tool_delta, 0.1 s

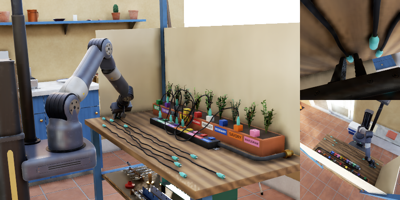R -206 489 2112, -32 71 63, -89 0 -45, 20. Base. Camera 505, -1 19 98, 100 4 0

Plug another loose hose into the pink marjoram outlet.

R500500500500500500480
